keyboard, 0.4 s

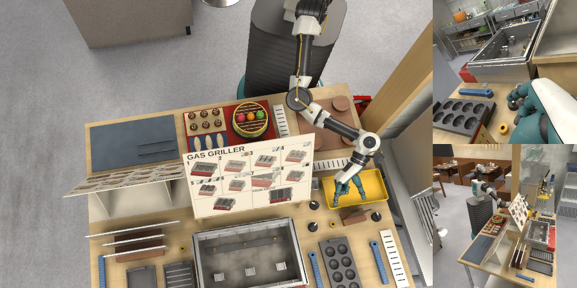R 457 1409 338, 18 58 -80, -98 0 -22, 66, tips 15 -8 124, 15 102 125, 6 44 75, -10 40 66, -21 39 60. Base. Camera 1538, -2 93 37, 100 2 0

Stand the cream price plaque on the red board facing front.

> d7 f2 s2
